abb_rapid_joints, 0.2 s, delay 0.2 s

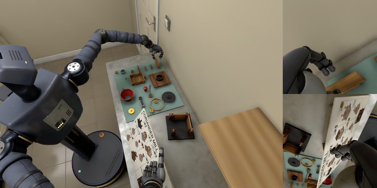R joints 89 14 -62 49 -71 97 -62, 624 8 374, -24 94 -24, 1 -25 -97, 96, tips 15 -12 123, 21 106 124, 4 106 125, -13 107 122, -28 104 102. L joints 86 103 -111 65 98 -31 6, 304 814 105, 0 0 -100, -72 -69 0, 34, tips 15 -22 125, 23 -71 125, 6 -71 125, -10 -40 66, -21 -39 60. Torso joints 759. Base. Camera 660 -136 1019, -29 50 -82, 91 41 -7
T_ROB_R: MoveAbsJ [89.1,14.2,-61.9,49.1,-71.5,97.2,-62.1], vmax, fine, tool0;
T_ROB_R: g_MoveTo 96.0;
T_ROB_R: Set_thumb [15.0,-12.0,123.1];
T_ROB_R: Set_index [21.1,105.7,124.2];
T_ROB_R: Set_middle [3.9,106.3,125.3];
T_ROB_R: Set_ring [-12.5,106.7,121.6];
T_ROB_R: Set_little [-28.2,104.4,102.2];
T_ROB_L: MoveAbsJ [85.6,103.3,-111.2,65.4,98.4,-30.7,6.1], vmax, fine, tool0;
T_ROB_L: g_MoveTo 34.1;
T_ROB_L: Set_thumb [14.9,-22.1,124.5];
T_ROB_L: Set_index [23.3,-71.1,125.2];
T_ROB_L: Set_middle [6.0,-71.4,125.1];
T_ROB_L: Set_ring [-9.7,-40.1,65.7];
T_ROB_L: Set_little [-21.5,-39.3,59.7];
Set_torso [758.8];
Set_base [0.0,0.0,0.0];

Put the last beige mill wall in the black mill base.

T_ROB_R: MoveAbsJ [89.1,14.2,-61.9,49.0,-71.5,97.2,-62.1], vmax, fine, tool0;
T_ROB_R: Set_thumb [14.9,-12.0,123.1];
T_ROB_R: Set_ring [-12.6,106.7,121.6];
T_ROB_L: MoveAbsJ [85.2,102.6,-113.6,65.2,99.3,-27.8,6.4], vmax, fine, tool0;
T_ROB_L: g_MoveTo 24.7;
T_ROB_L: Set_thumb [14.9,-28.1,124.5];
T_ROB_L: Set_index [23.3,-67.1,125.2];
T_ROB_L: Set_middle [6.0,-66.4,125.1];
T_ROB_L: Set_ring [-9.8,-40.1,65.6];
T_ROB_L: Set_little [-21.3,-39.3,59.8];
